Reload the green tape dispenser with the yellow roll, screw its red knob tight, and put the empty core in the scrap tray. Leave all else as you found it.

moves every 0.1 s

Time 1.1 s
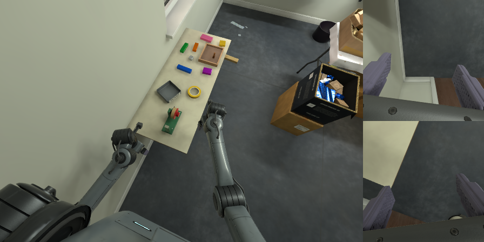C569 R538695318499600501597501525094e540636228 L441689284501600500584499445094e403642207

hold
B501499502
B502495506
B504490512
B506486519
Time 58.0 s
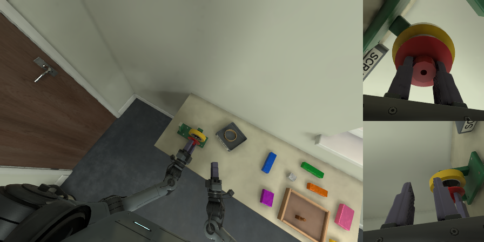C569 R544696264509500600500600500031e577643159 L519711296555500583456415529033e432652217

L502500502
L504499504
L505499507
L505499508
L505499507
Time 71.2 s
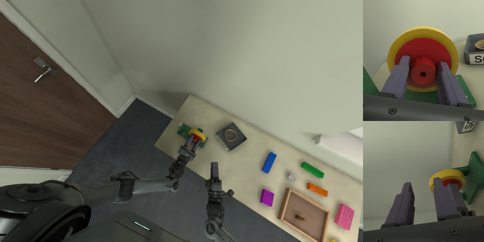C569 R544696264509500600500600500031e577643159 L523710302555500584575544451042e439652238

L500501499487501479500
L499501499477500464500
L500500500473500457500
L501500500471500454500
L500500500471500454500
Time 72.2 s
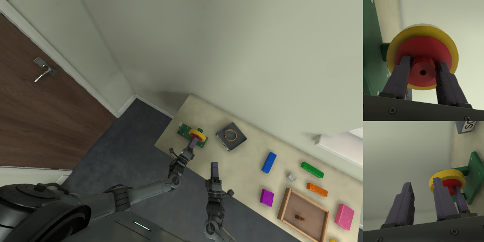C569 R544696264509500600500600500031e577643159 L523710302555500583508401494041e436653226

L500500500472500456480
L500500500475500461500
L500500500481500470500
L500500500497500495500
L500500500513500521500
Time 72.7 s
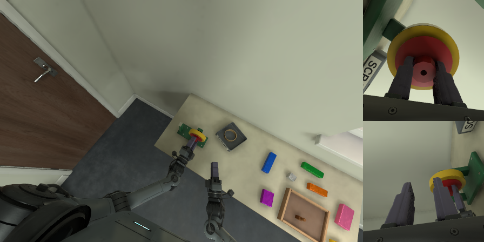C569 R544696264509500600500600500031e577643159 L523711302555500584468408521032e437652220

L500500500523500536500
L500500500527500543500
L500500500529500546500
L500500500529501546500
L500499500529501546500
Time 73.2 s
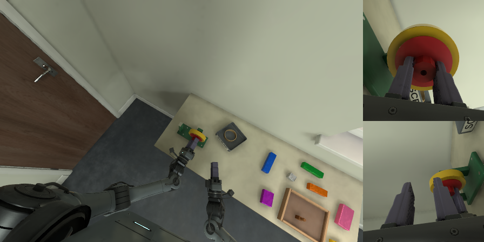C569 R544696264509500600500600500031e577643159 L523711302555500583547417469032e436653228

L500499500529500546500
L500499500529500546500
L500499500529501546500
L501499500529501546500
L501498500529501544510
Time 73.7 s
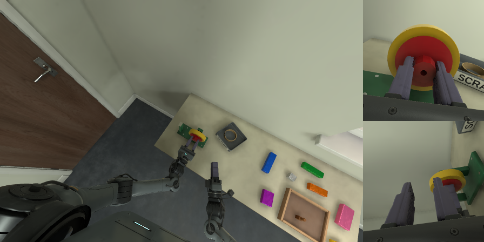C569 R544696264509500600500600500031e577643159 L523711302555501584583507445032e438653236

L501498499526501539509
L501499499520501529500
L501499499504501504500
L500501500487500480500
L500500499477500464500
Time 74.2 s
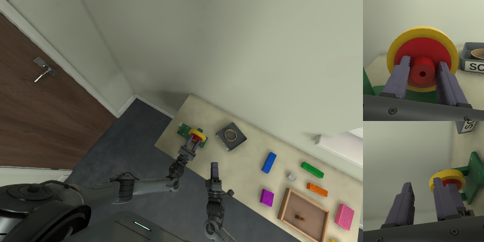C569 R544696264509500600500600500031e577643159 L523711302555500583582521446041e439652237

L500500500472500456500
L500500500471500454500
L500500500471500454500
L499501500471500454500
L499500500471500454500e498500490
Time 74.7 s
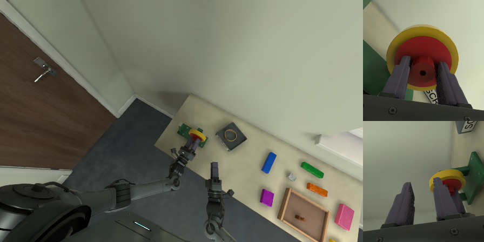C569 R544696264509500600500600500031e577643159 L523711302555500584556426463041e437653231

L500500500471500454500
L500500500471500454500
L500500500471500454500
L500500500472500455480
L500500500475500461500
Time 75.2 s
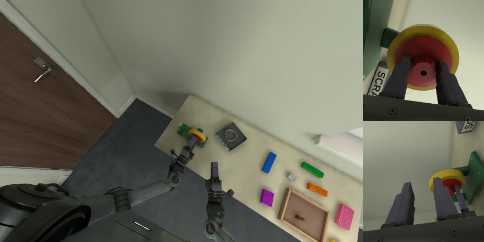C569 R544696264509500600500600500031e577643159 L523711302555500584476404516041e437653224

L500500500481500471500
L500500500497500495500
L500500500513500520500
L500500500523500536500
L500500500528501544500
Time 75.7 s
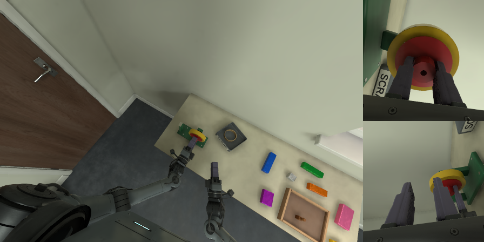C569 R544696264509500600500600500031e577643159 L523711302555500584497400502032e436653224

L500500500529501546500
L500500500529501546500
L500500500529501546500
L500499500529501546500
L500499500529501546500
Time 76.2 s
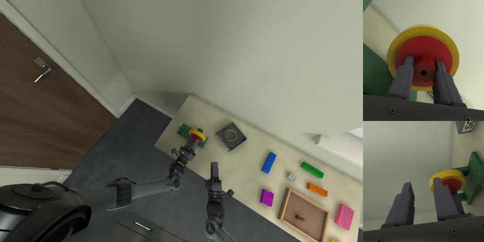C569 R544696264509500600500600500031e577643159 L523711302555500584571447454032e437653232

L501499500529501545500
L501499500529501545500
L501499500529501545510
L501499499526501540500
L501499499520501532500
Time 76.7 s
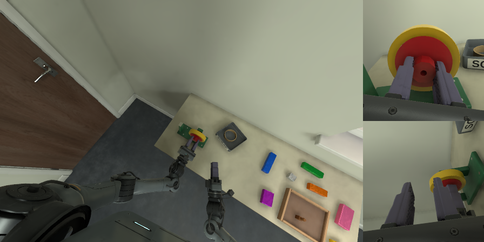C569 R544696264509500600500600500031e577643159 L523711302555500584577540450033e440652238

L501499499512501518500
L500500500
hold
hold
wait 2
L500500500491500487500
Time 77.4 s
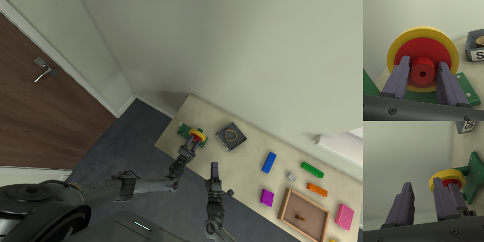C569 R544696264509500600500600500031e577643159 L523711302555500583572551453042e441652239

L500500500482500472500
L500500500476500462500
L500500499473500457500
L500500500471500455500
L500500499471500454500
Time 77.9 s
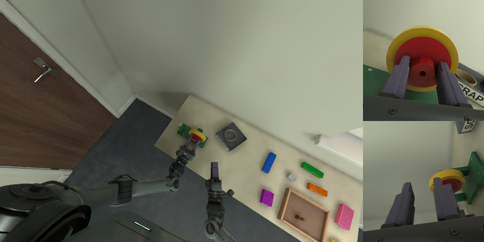C569 R544696264509500600500600500031e577643159 L523711302555500583579469447042e438653234

L500500500471500454500
L500500500471500454500
L500500500471500454500
L500500500471500454500
L500500500471500454500
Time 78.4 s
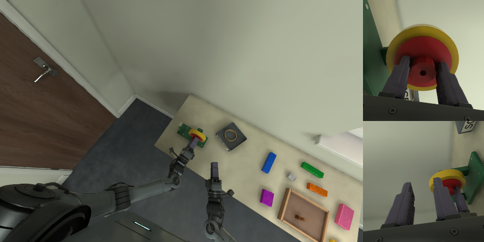C569 R544696264509500600500600500031e577643159 L523711302555500583517402488042e436653227

L500500500472500455479
L500501500475500461500
L500500500481500471500
L499500500497500495500
L500500500513500520500
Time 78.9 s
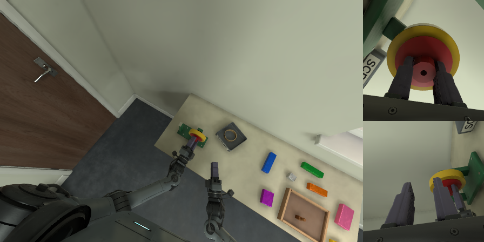C569 R544696264509500600500600500031e577643159 L523711302555500583463410524032e437653221

L500500500523500537500
L500500500527500544500
L500500500529500546500
L500500500529500546500
L500499500529500546500
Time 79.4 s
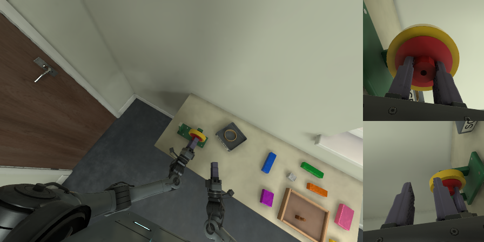C569 R544696264509500600500600500031e577643159 L523711302555500584540412474032e437653229

L500499500529500546500
L500499500529500546500
L500499500529501545500
L500499500529501546500
L501498500529500545510
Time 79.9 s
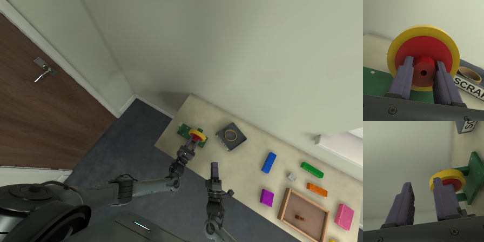C569 R544696264509500600500600500031e577643159 L523711302555501584584497445032e439653236

L501498499525501539509
L501498499519501529500
L501499499504501505500
L500501500487500480500
L500501500477500464500
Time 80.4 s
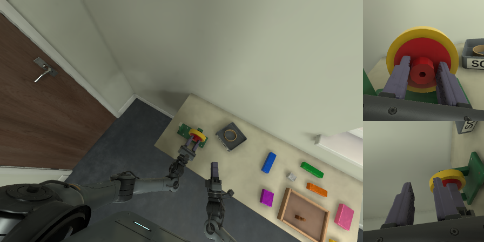C569 R544696264509500600500600500031e577643159 L523711302555500583580529447041e440652238

L500501500472500456500
L500500500471500454500
L500500499471500454500
L500500500471500454500
L499500500471500454500
